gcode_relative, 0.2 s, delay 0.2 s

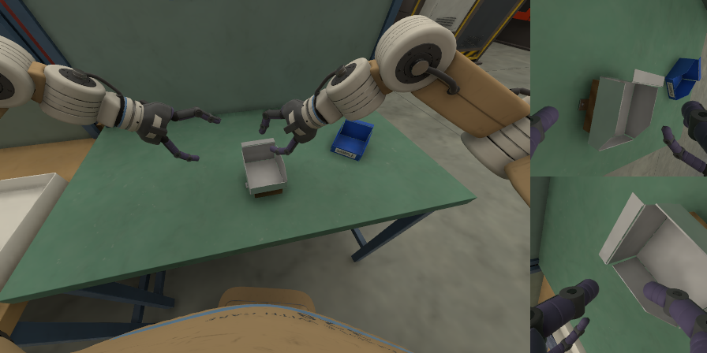R 480 16 178, 39 58 -72, -46 -55 -69, 37, tips 0 -25 146, 0 29 148. L 466 186 178, 43 -59 -68, 40 -55 73, 105, tips 0 62 147, 0 -60 148. Base. Head 3 50. Camera 102 6 474, 64 3 -77, 5 -100 0

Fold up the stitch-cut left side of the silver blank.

T1 G91 G1 X6.7 Y-32.8 Z10.1 A0.5 B-0.5 C4.6 S126.1
T1 M100 (thumb) 0.0 -2.6 0.7
T1 M100 (index) 0.0 4.4 -0.1
T2 G91 G1 X0.1 Y-0.5 Z0.0 A0.0 B0.0 C0.0 S126.1
T2 M100 (thumb) 0.0 3.0 -1.0
T2 M100 (index) 0.0 -1.0 -0.3
